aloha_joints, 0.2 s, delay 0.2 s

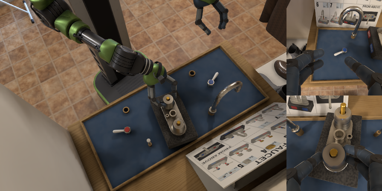R joints -12 -8 98 38 -48 76, 553 -94 104, 66 -6 -75, -9 -100 0, 38, tips 0 -28 145, 12 26 147, -12 26 146. L joints 20 -15 118 -120 91 -137, 491 204 210, 73 -21 -65, -28 -96 0, 39, tips 0 28 145, 12 -27 147, -12 -27 147. Torso joints 804. Base. Camera 833 -324 914, -40 19 -90, 63 76 -12
[0.351, -0.258, 2.060, -2.099, 1.592, -2.391, 0.31, 0.000, 0.028, 0.145, 0.012, -0.027, 0.147, -0.012, -0.027, 0.147, -0.216, -0.143, 1.717, 0.672, -0.833, 1.334, 0.30, 0.000, -0.028, 0.145, 0.012, 0.026, 0.147, -0.012, 0.026, 0.146, 0.804, 0.000, 0.000, 0.000]

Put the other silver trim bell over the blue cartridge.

[0.351, -0.258, 2.060, -2.099, 1.592, -2.391, 0.30, 0.000, 0.028, 0.145, 0.012, -0.028, 0.147, -0.012, -0.027, 0.147, -0.216, -0.140, 1.689, 0.686, -0.814, 1.312, 0.18, 0.000, -0.021, 0.143, 0.012, 0.019, 0.145, -0.012, 0.020, 0.145, 0.804, 0.000, 0.000, 0.000]
